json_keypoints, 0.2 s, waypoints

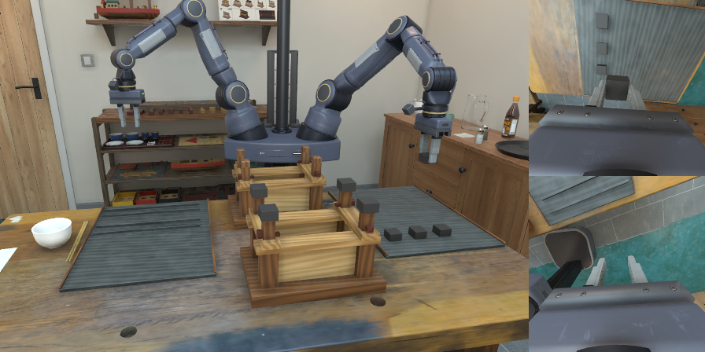R 248 -552 281, 0 0 -100, -1 -100 0, 40. L 499 425 240, 0 1 -100, -98 -21 0, 37. Base. Camera 1590 -26 562, -94 -3 -34, -3 100 0
{"right": {"points": [247.7, -552.5, 401.0, 248.3, -522.4, 281.0, 247.9, -582.5, 281.0]}, "left": {"points": [498.6, 424.5, 360.1, 471.1, 419.2, 240.0, 526.9, 431.3, 240.2]}, "base": [0.0, 0.0, 0.000]}

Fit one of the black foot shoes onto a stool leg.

{"right": {"points": [247.7, -552.9, 401.0, 248.4, -522.6, 281.0, 248.0, -582.7, 280.9]}, "left": {"points": [486.0, 369.6, 388.8, 462.5, 364.8, 268.8, 509.0, 374.8, 268.7]}, "base": [0.0, 0.1, 0.000]}
